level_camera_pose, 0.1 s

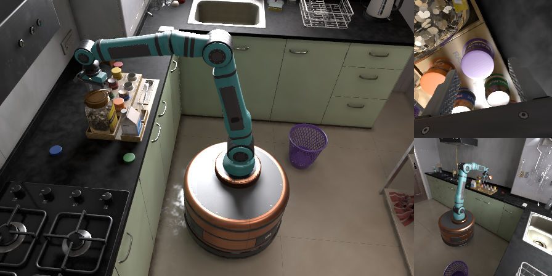R -488 1013 1215, 0 100 0, -95 0 33, 65. Base. Camera 1953, 1 73 68, 100 -2 0
R378753554500600500405500533065 B500500500

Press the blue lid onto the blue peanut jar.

R363747551500600500403500526070
